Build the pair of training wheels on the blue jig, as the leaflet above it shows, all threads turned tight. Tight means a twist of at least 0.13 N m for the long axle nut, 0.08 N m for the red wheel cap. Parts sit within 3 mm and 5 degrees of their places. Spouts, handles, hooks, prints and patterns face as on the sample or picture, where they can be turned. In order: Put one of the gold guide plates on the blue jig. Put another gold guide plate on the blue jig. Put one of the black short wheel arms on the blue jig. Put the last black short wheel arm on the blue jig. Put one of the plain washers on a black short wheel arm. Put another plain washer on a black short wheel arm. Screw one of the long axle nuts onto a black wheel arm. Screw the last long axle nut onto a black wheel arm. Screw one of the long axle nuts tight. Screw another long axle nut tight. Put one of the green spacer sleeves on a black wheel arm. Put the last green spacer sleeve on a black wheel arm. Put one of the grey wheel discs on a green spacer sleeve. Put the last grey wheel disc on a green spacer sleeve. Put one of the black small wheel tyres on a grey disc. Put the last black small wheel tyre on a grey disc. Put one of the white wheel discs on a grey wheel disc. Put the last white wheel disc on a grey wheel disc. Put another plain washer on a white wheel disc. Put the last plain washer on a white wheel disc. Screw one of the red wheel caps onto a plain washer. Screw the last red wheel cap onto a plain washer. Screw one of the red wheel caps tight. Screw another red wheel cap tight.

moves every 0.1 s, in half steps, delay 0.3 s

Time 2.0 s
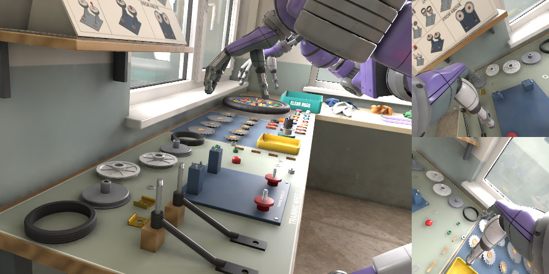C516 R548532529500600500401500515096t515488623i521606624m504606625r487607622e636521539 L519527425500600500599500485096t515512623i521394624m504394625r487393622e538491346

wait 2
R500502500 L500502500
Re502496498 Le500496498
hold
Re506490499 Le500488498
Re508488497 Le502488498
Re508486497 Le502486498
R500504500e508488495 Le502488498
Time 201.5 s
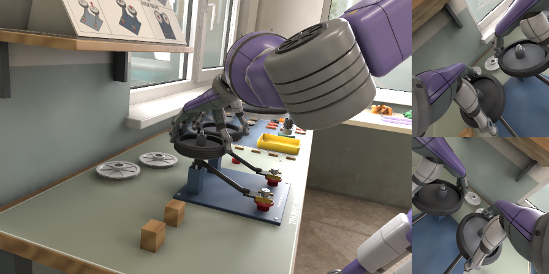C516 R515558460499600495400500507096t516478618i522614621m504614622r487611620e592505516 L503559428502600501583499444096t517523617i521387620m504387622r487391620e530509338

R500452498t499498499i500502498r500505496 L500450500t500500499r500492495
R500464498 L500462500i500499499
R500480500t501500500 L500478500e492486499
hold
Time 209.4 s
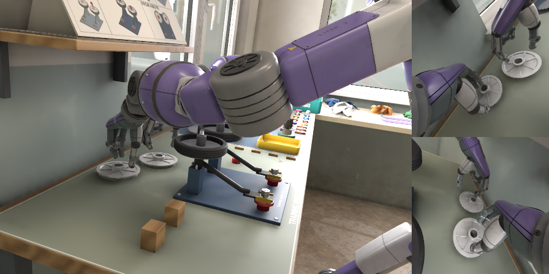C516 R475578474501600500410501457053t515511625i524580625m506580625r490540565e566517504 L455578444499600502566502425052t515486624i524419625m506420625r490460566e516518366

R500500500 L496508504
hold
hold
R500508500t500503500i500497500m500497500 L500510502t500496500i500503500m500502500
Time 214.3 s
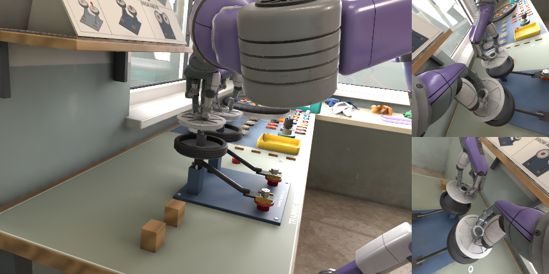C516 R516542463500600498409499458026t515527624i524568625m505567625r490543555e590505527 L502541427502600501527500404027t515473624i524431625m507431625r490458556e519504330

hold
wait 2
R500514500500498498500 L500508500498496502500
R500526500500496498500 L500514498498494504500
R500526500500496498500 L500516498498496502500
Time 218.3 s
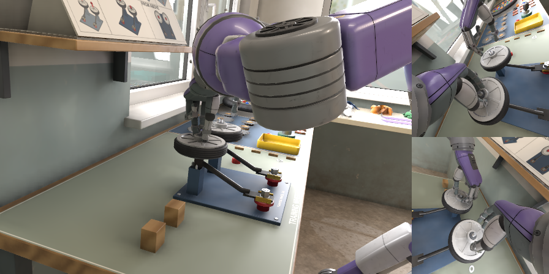C516 R516544463502600498410501456052t515509626i522587627m506563617r490540566e589505527 L503553427501600500529499404027t515473624i524431625m507431625r490457556e522509330

Rm500498493
Rm500500495
R500498500t500507501i500498501 Lt502485496i499508498m499507498
R499490506t500512501i500492501 Lt500495499i500503500m500502500
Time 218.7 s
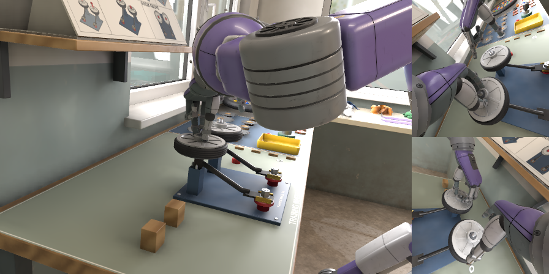C516 R516544463502600498410501456071t515488623i515605624m506543578r490540566e589505527 L503553427501600500529499404027t515473624i524431625m507431625r490457556e522509330

R501480514t500514500i500488501 Lt500501500i500499500m500499500
R501480532t500512495i500488500 Lt500501500i500499500
R500484548t500512489i500487491 L500498500t500501500i500498500m500498500
R499494560t501512484i500487484 L500484500t500502500i500498500m500498500
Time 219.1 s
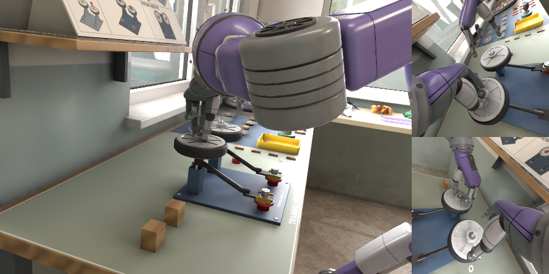C516 R516542464501600498410501456059t515497624i515599625m506543575r490540566e590504527 L503553427501600500529499404028t515473625i524431625m506430625r490457556e522509330

R500508564502500502500t501509487i501489484 L500466496t500507500i500494500m500494500r500501502
R501530560t501511492i501491491 L506458474500506500500t500508500i500494500m500494500r500501505
R500546550t499501499i499501501 L511460447500512500500i500496500m500497500r500503506
R499558538t500506498i500496498m500500498r500500499 L515478419500516500500r500502506e537456425
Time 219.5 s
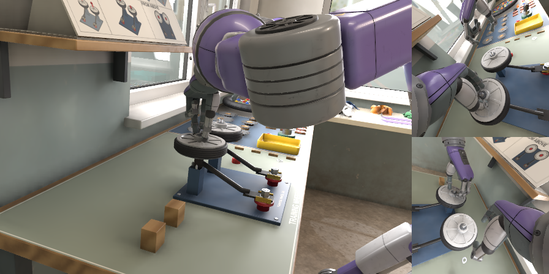C516 R516540476501600499410500456031t516515609i516579610m506543575r490540566e597501531 L503549426501600500529499404035t515477625i524427625m507427625r490457556e521507330

R500566528502502500500t500503500i501495499m500500499r500500501 L519500401500520500500r500501505
R500570520i501498498 L519518395500524500500
R501570514i500497500m500500501r500500501e506516497 L519530399500526500500r500500502
R501570512t500501499i500496499m500500499r500500499 L516544405500524500500
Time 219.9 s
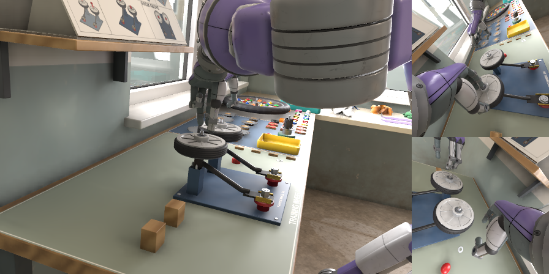C516 R515552485501600499410500456022t516522606i517573607m506544573r490540566e602503531 L506544410500600500518500402045t515483625i524423625m507423625r490460564e529499315

R499570510t500498500i500498500m500500501r500500499 L514556411500522500500
R499568506502500502500t500500499i500499500 L510562431500518500500
R500568504t501500500i500501500m500500501 L508564453498514500500
R500562502i500501500 L504554476498510500500
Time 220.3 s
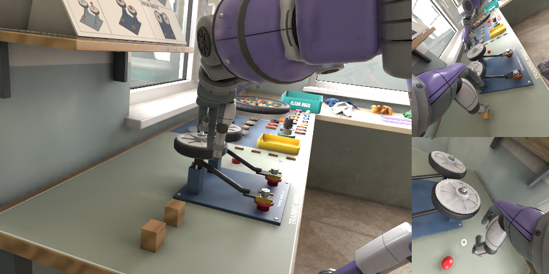C516 R515566488501600500410501456019t516523606i517570607m506544573r490540566e603506530 L510552392500600500503500400045t515483625i524423625m507423625r490460566e539493304

R500554502 L501538490
R500544502 L500522496500502500500
R500534500
R500526500
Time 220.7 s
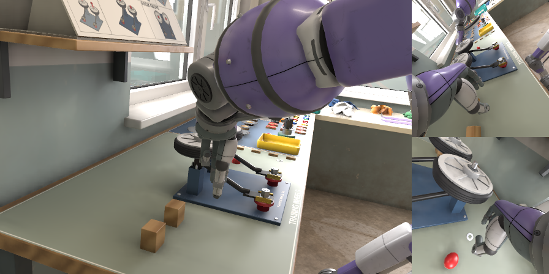C516 R515580488500600500410500456019t517523606i517571607m506543574r490540566e603512528 L511564383500600500493500400045t515483625i524423625m507423625r490460566e544492301

R500518500
R500508500
hold
hold
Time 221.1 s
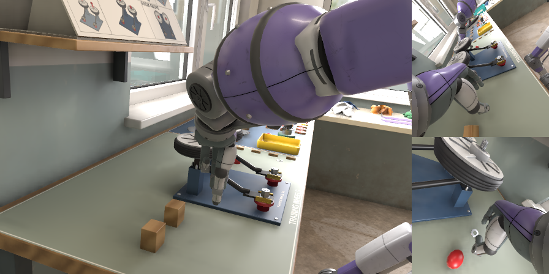C516 R515587489500600500410500456019t517523606i517571607m506543574r490540566e602515526 L511565383500600500493500400045t515483625i524423625m507423625r490460566e544493301

R502506498500502500500
R502514498
R502518498
R502518500
R500516500
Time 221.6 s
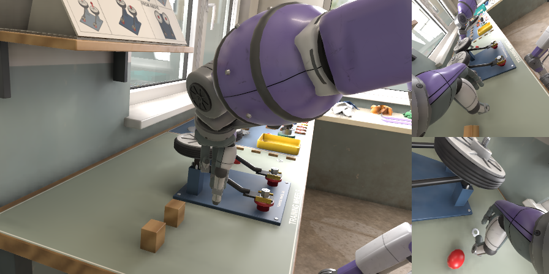C516 R515588488500600501410500457019t517523606i517571607m506543574r490540566e602516526 L511565383500600500493500400045t515483625i524423625m507423625r490460566e544493301

R500512500
hold
hold
Rt500502501i500498501
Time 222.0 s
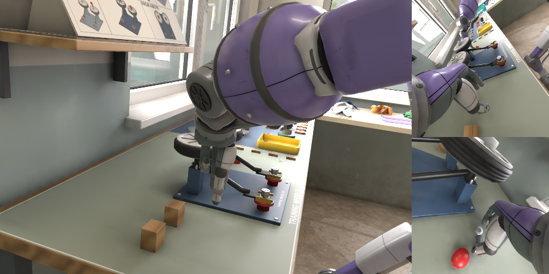C516 R516592488500600500410500457019t517523606i517571607m506543574r490540566e602518524 L511565383500600500493500400045t515483625i524423625m507423625r490460566e544493301

R500502500498502500500t500505501i500496501
Rt500505500i500496501
Ri500495500
Ri500495500
Rt500501500i500495500
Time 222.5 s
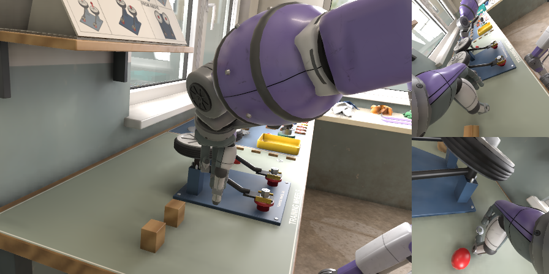C516 R515592488500600500409500458017t517525607i517569608m506543574r490540566e602518524 L511565383500600500493500400045t515483625i524423625m507423625r490460566e544493301

Rt500502500i500495500
Rt500503500i500495500
Rt500503500i500495500
Rt500500499i500499499
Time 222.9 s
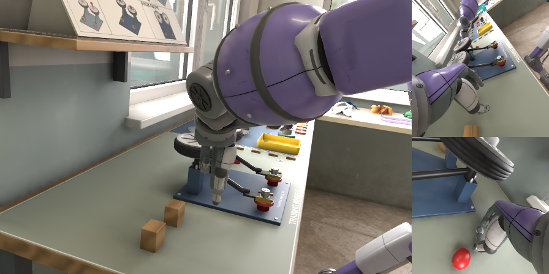C516 R515592488500600499409499458010t517528606i518564607m506543574r490540566e602518524 L511565383500600500493500400045t515483625i524423625m507423625r490460566e544493301

Rt501503498i501497498m500500498r500500498
Rm500500497r500500497
Rt500504499i500496499m500500497r500500497
R500500500m500500497r500500497
R500494500m500500497r500500497
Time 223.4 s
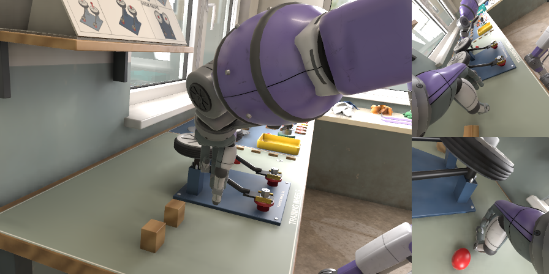C516 R516592488500600500409500458008t517529606i518561607m506543574r490540565e602518524 L511565383500600500493500400045t515483625i524423625m507423625r490460566e544493301

R500488500i501495498m500500497
R498482500m500500497r500501497
R500480500
R500482500t500503498m500500497
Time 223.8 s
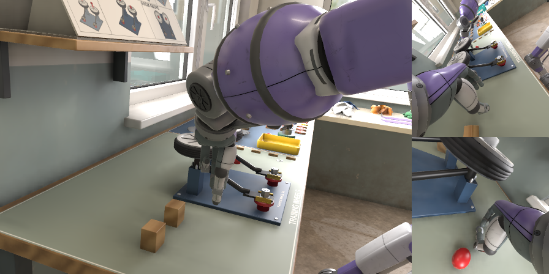C516 R516592488500600500409500458008t518530607i518562608m506543570r490540561e602518525 L511565383500600500493500400045t515483625i524423625m507423625r490460566e544493301

R498484500m500501498r500501499
hold
R500498500
hold
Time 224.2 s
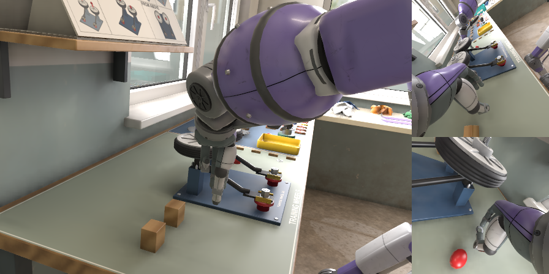C516 R516588488500600500409500458008t518530607i518562608m506544566r490541558e603516526 L511565383500600500493500400045t515483625i524423625m507423625r490460566e544493301

hold
R500476500e497484508
R500450498
R496424498
R492408495500498498500
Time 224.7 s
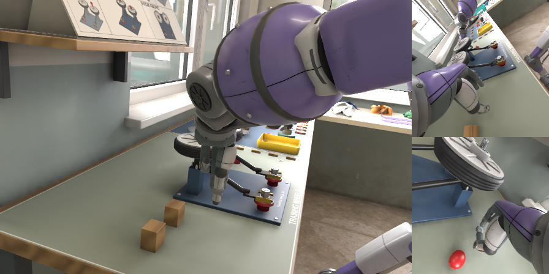C516 R516586488500600500409500458008t518530607i518562608m506544565r490542558e603514527 L511565383500600500493500400045t515483625i524423625m507423625r490460566e544493301

R487398489
R482402478
R473410464
R465426445500500500500
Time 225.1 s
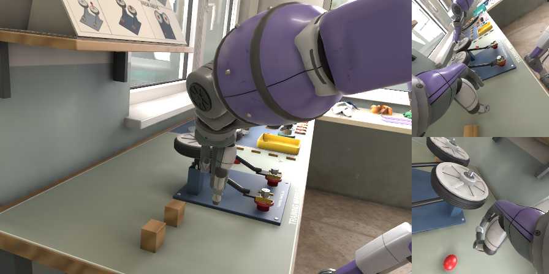C516 R515572488500600500410500457008t518530607i518562608m506544565r490542558e603509529 L511565383500600500493500400045t515483625i524423625m507423625r490460566e544493301

R462450424e431500480
R464472409
R469488399
R475496393500498500500
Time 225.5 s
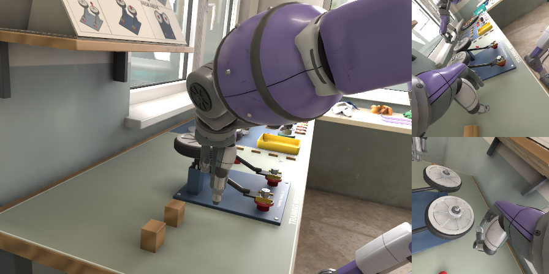C516 R509552480500600500410500457008t518530607i518562608m506544565r490542558e595506528 L511565383500600500493500400045t515483625i524423625m507423625r490460566e544493301

R485500394
R489500395
R495498399e442514447
R498498402e445510445
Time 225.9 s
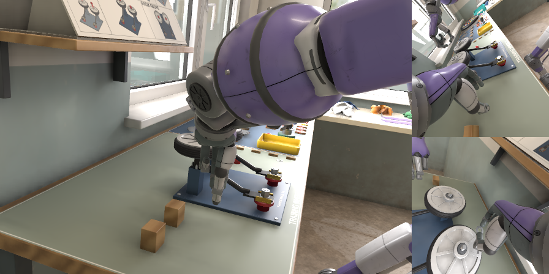C516 R503549456501600500410501456008t518530607i518562608m506544565r490542558e575510517 L511565383500600500493500400045t515483625i524423625m507423625r490460566e544493301

R501498420
R503504440
R503510464
R504516482
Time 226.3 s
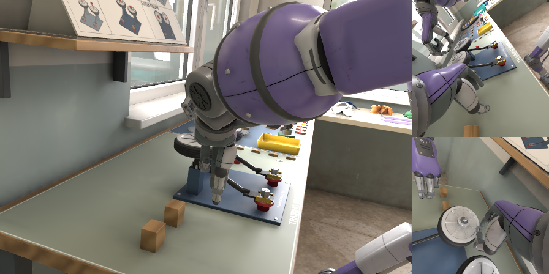C516 R502548437500600500410500456008t518530607i518562608m506544565r490542558e566512508 L511565383500600500493500400045t515483625i524423625m507423625r490460566e544493301

R501512494
R500504500
hold
hold
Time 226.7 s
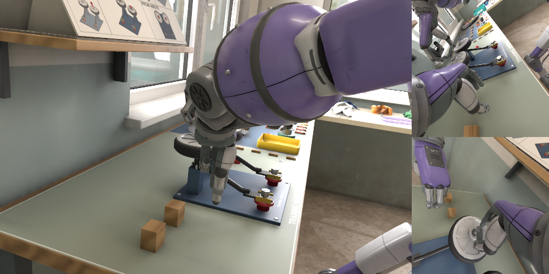C516 R502550428500600500410500457008t518530607i518562608m506544565r490542558e562515502 L511565383500600500493500400045t515483625i524423625m507423625r490460566e544493301

R500502502502500502500
R498504502
R498508502
R500512500
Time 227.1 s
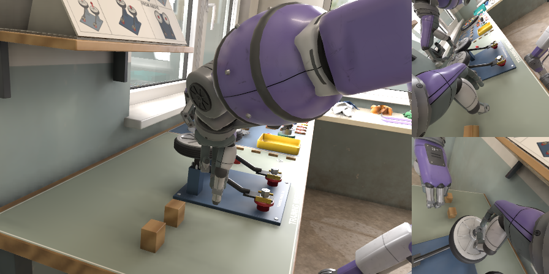C516 R502551428500600500410500456008t518530607i518562608m506544565r490542558e562515502 L511565383500600500493500400045t515483625i524423625m507423625r490460566e544493301

R502516500
R500516500
R500510500
hold
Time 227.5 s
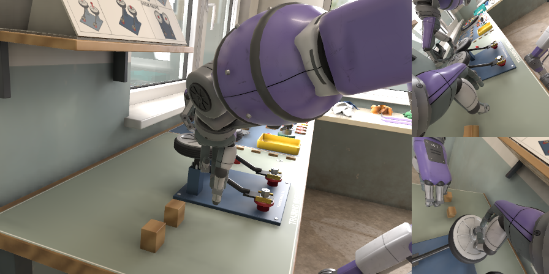C516 R502553428499600501410500456008t518530607i518562608m506544565r490542558e563517502 L511565383500600500493500400045t515483625i524423625m507423625r490460566e544493301

hold
hold
Rt499501499i500497499
Rt501500500i500499500
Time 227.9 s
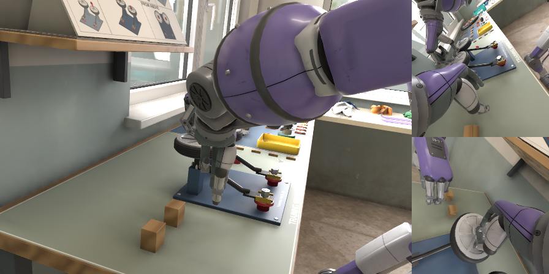C516 R502554428499600501410500456008t518530607i518562608m506544565r490542558e564517502 L511565383500600500493500400045t515483625i524423625m507423625r490460566e544493301

Rt500499500i500501500
R500498500t500498500i500502500
R500482500500498500500t500497500i500503500
R504464504500496500500t499493500i499508500m500499504r500499503
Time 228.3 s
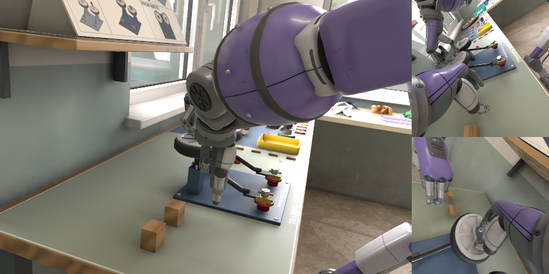C516 R502554428499600501410500456008t518530607i518562608m506544565r490542558e564517502 L511565383500600500493500400045t515483625i524423625m507423625r490460566e544493301

R518448520500486500500t499495500m500500506r500499505
R537444539500476500500i499505499m500500506r500499506
R553454559500468500500m500500505r500499505
R560476567500466498500e564466572
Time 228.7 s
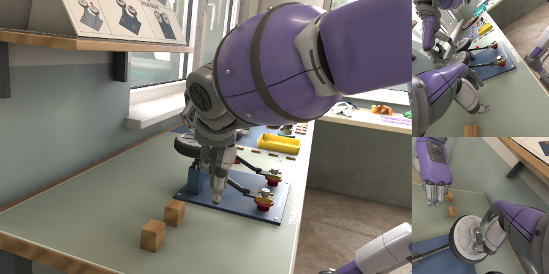C516 R502551428499600501411500455014t518526607i518566608m506544566r490542558e563515503 L511565383500600500493500400045t515483625i524423625m507423625r490460566e544493301

R560490567500464498500r500500502
R557498563500464498500m500500501
R555506561500462498500
R553508559498462498500
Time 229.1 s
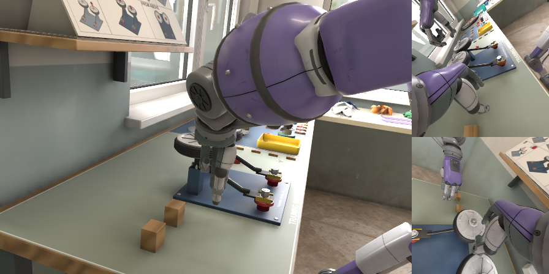C516 R513541439499600501422500437019t517523607i517571607m506544573r490540565e572508516 L511565383500600500493500400045t515483625i524423625m507423625r490460566e544493301

R551510557498462500500
R550514554500464500500
R546516552500464498500
R546516552500464498500
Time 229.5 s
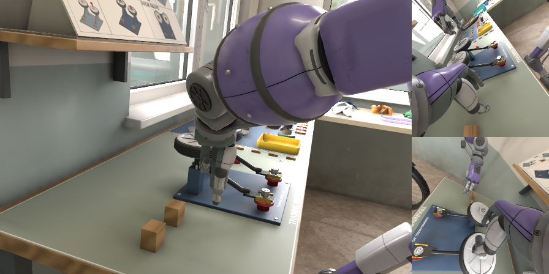C516 R524542453499600501442500418019t517523607i517571607m506544574r490540566e587504526 L511565383500600500493500400045t515483625i524423625m507423625r490460566e544493301

R546518552502462498500
R544520548502464498500
R544522548500464500500
R544524550500462500500
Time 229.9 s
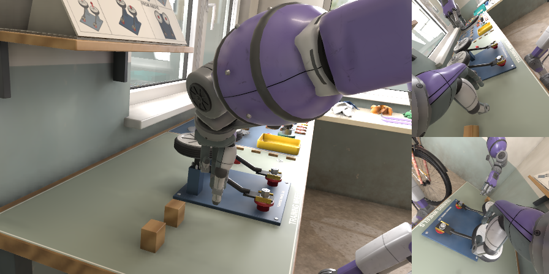C516 R536545466499600500470500405019t517523607i517571607m506544574r490540566e602501532 L511565383500600500493500400045t515483625i524423625m507423625r490460566e544493301

R544526550500462498500
R544528548502464498500e520490504
R544532550502464500500e522488504
R544532550500464500500
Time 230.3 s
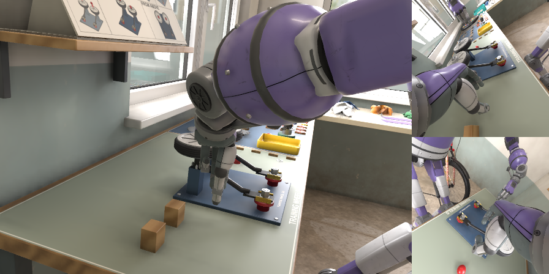C516 R546550477499600500497500400019t517523607i517571607m506544574r490540566e609499533 L511565383500600500493500400045t515483625i524423625m507423625r490460566e544493301

R546538550500462498500
R544542550502462498500
R544550550502462500500
R546558550500464500500
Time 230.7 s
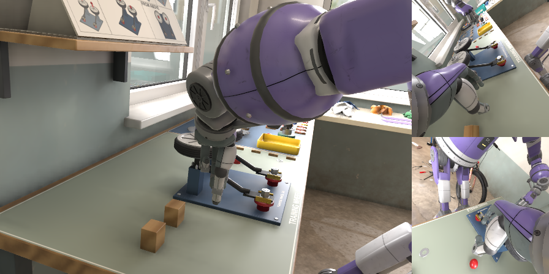C516 R554556486499600500521500402019t517523607i517571607m506544574r490540566e613498534 L511565383500600500493500400045t515483625i524423625m507423625r490460566e544493301

R542568548502466500500
R537574541502466500500
R526574528500472500500
R517570517500480500500
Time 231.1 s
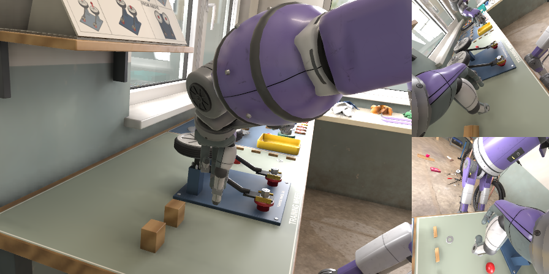C516 R564567497500600500547500412019t517523607i517571607m506544574r490540566e616499534 L511565383500600500493500400045t515483625i524423625m507423625r490460566e544493301

R507552509502490500500
R502534502
R500516500
hold
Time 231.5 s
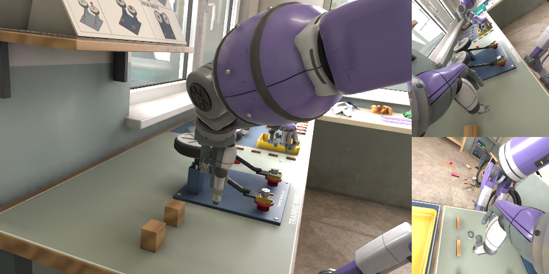C516 R570584504500600499565500424019t517523607i517571607m506544574r490540566e615505532 L511565383500600500493500400045t515483625i524423625m507423625r490460566e544493301

hold
hold
R500506500
R500514498e492502499
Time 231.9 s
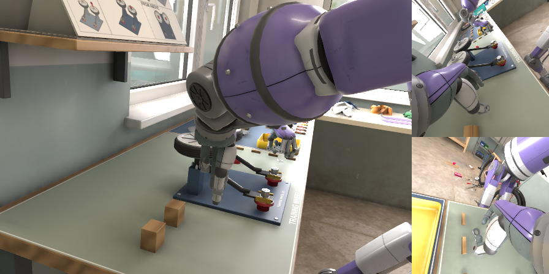C516 R570587504500600500565500424019t517523607i517571607m506544574r490540566e614506531 L511565383500600500493500400045t515483625i524423625m507423625r490460566e544493301

R500518498500500498500
R498516500
R500514500
R500512500
hold
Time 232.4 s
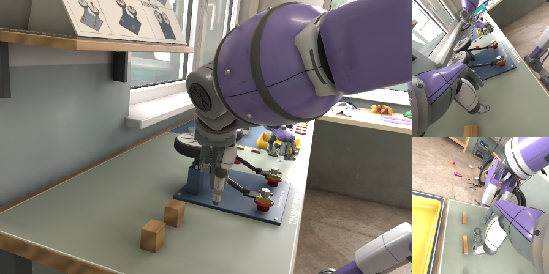C516 R570590504500600500565500424019t517523607i517571607m506544574r490540566e613507531 L511565383500600500493500400045t515483625i524423625m507423625r490460566e544493301

hold
R500502500
hold
Rt500503500i500498501
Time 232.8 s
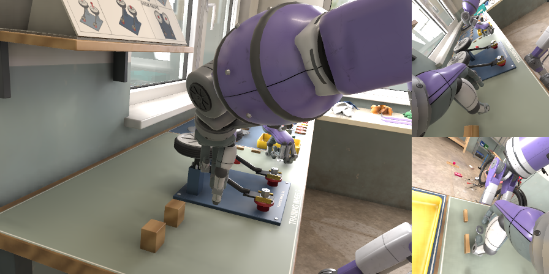C516 R570592504500600500565500424019t517523607i517571607m506544574r490540566e612508530 L511565383500600500493500400045t515483625i524423625m507423625r490460566e544493301

R500502500500502500500t500505500i500496501
Ri500495501
Ri500495501
Ri501495500
Rt501501500i501495500
Rt501502500i501495500
Rt500503500i500495501
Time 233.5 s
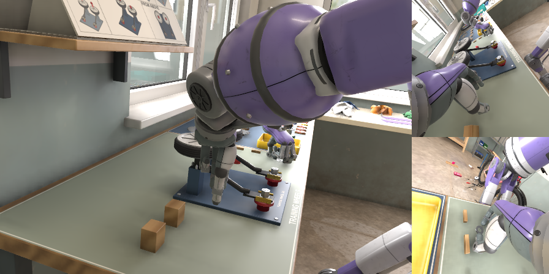C516 R570592504500600500565500424012t517528607i517565608m506544574r490540566e612508531 L511565383500600500493500400045t515483625i524423625m507423625r490460566e544493301

Rt500504500i500496501
Rt500500499i500499499
Rt500503498i500497498m500500498r500500498
Ri501497498m500500497r500500497
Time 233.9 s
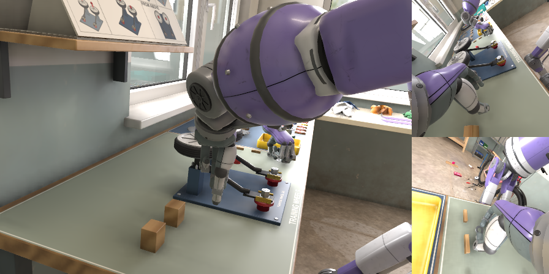C516 R570592504500600500565500424008t518530607i518561608m506544574r490540566e612508531 L511565383500600500493500400045t515483625i524423625m507423625r490460566e544493301

Rt501504498i501496498m500500497
Rm500500497r500500497
R500500500t500503498m500500497r500500497
R500494500m500500497
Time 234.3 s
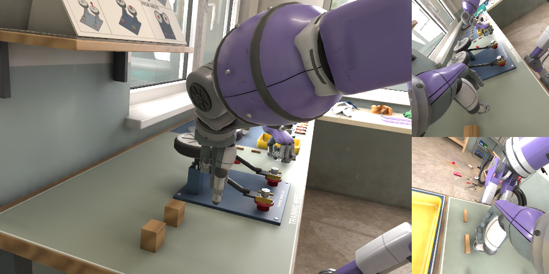C516 R570592504500600500565500424007t517530607i518561608m506544572r490541564e612508531 L511565383500600500493500400045t515483625i524423625m507423625r490460566e544493301

R500488500m500500497r500501497
R500482500
R500482500m500500497r500501498
R500484500
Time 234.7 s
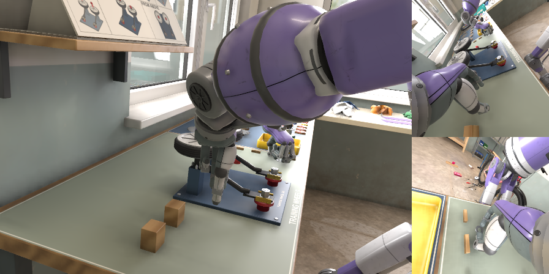C516 R570591504500600500565500424007t518531607i518561608m506544568r490541560e613507531 L511565383500600500493500400045t515483625i524423625m507423625r490460566e544493301

R500484500
hold
hold
R500500500
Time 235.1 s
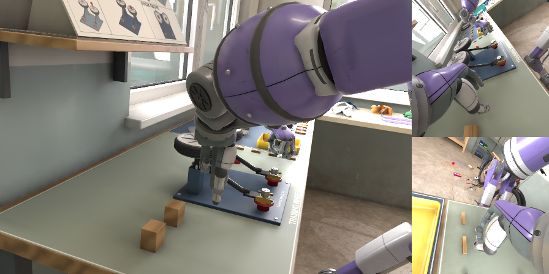C516 R570588504500600500565500424007t518531607i518561608m506544565r490542558e614506531 L511565383500600500493500400045t515483625i524423625m507423625r490460566e544493301

hold
R500496500
R496478498500502500500
R493456493500506500500
R481432484500514500500
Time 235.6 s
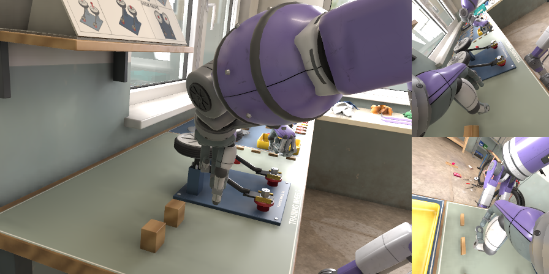C516 R570587504500600500565500424007t518531607i518561608m506544565r490542558e614506532 L511565383500600500493500400045t515483625i524423625m507423625r490460566e544493301

R470418477498520500500
R457412468498524500500
R449416463500526500500
R443424457500528500500e472486504
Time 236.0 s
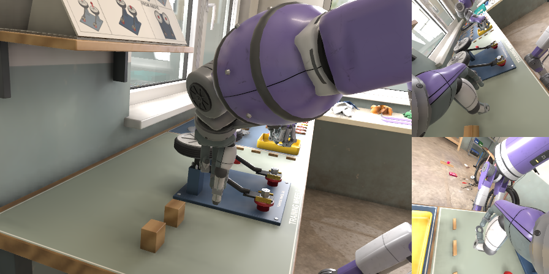C516 R566573501500600500557500418007t518531607i518561608m506544565r490542558e615501533 L511565383500600500493500400045t515483625i524423625m507423625r490460566e544493301

R440430455498528500500
R436434452498530500500
R434440450500530500500
R428448446500530500500
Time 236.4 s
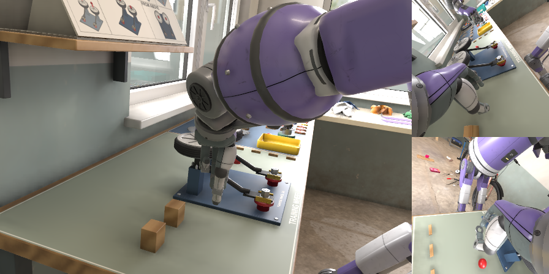C516 R554556492500600500539500408007t518531607i518561608m506544565r490542558e609498533 L511565383500600500493500400045t515483625i524423625m507423625r490460566e544493301

R425456443498530500500
R421468441498530500500
R419480441500528500500
R419496441500526502500e430506472
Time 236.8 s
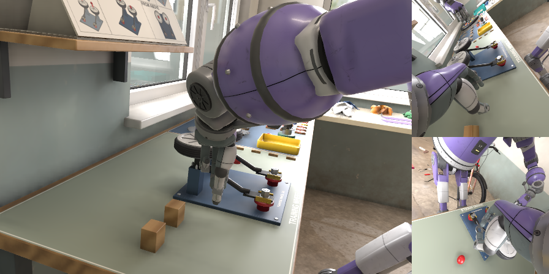C516 R539544480501600500518500402007t518531607i518561608m506544565r490542558e598500531 L511565383500600500493500400045t515483625i524423625m507423625r490460566e544493301

R425510443500522502500
R436526452500518502500
R451536464500512502500
R474536480
